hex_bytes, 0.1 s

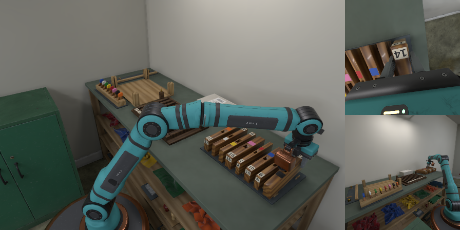R 514 653 708, 18 98 12, 58 -1 -82, 40. Base. Camera 1610, 0 51 86, 100 1 0

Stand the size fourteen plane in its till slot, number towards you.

7467FC7F7800800800A32800800800
